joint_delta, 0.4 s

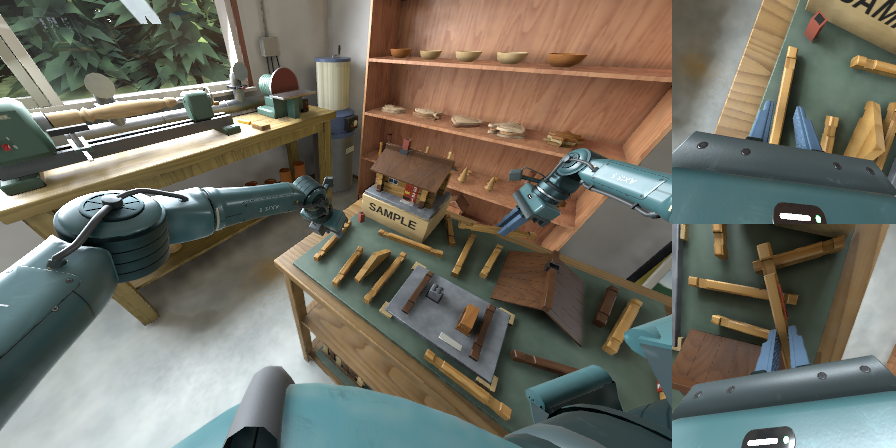R joints 89 75 -101 55 -64 78 -85, 451 -589 87, 17 29 -94, 86 -50 0, 14. L joints 89 -7 -110 53 -86 46 16, 588 -137 57, 32 -34 -88, -72 -69 0, 29. Torso joints 362. Base. Camera 111 -21 499, 74 -19 -64, -25 -97 0

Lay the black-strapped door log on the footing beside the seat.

R502500502503498506495495 B500500500
